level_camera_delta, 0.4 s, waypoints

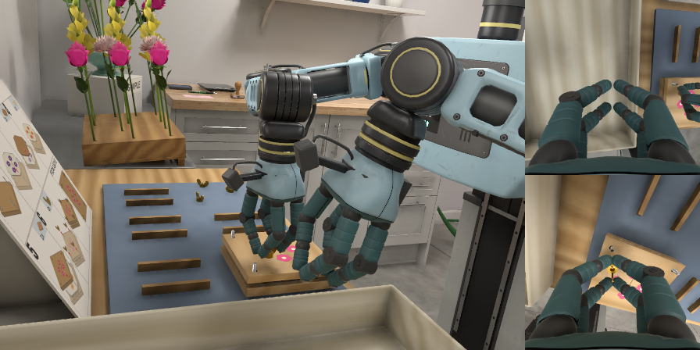R 37 293 637, 0 100 0, -65 0 76, 0, tips 19 -7 130, 19 6 131, -19 7 131, -19 -7 131. L 83 230 452, -33 94 2, -31 -13 94, 2, tips 19 9 131, 19 -9 131, -19 -9 131, -19 9 131. Base. Camera 376, 3 28 96, 100 -9 0

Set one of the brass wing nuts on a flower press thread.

R481501483500500500501t500507497i500487494m500486493r500514493 L500500500500500500499t500500500i500500500m500500500r500500500 B500500500
